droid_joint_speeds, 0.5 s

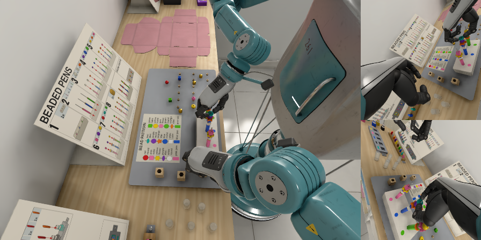R joints 68 17 -89 121 29 -86 72, 364 41 151, 0 0 -100, 87 49 0, 5, tips 17 31 106, 18 60 108, 6 43 70. L joints 84 79 -90 135 60 -52 34, 393 250 212, 0 0 -100, -86 51 0, 13, tips 17 -27 106, 17 -66 107, 6 -44 74. Torso joints 359. Base. Camera 438 398 660, 2 -55 -84, -100 -3 -1

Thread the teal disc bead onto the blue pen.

[0.00, 0.00, 0.00, 0.00, 0.00, 0.00, 0.00, 0.89, 0.000, -0.009, 0.001, -0.001, 0.010, 0.002, 0.000, 0.000, 0.000, 0.00, 0.00, 0.00, 0.00, 0.00, 0.00, 0.00, 0.86, 0.000, 0.000, 0.000, 0.000, 0.000, 0.000, 0.000, 0.000, 0.000, 0.000, 0.000, 0.000, 0.000]
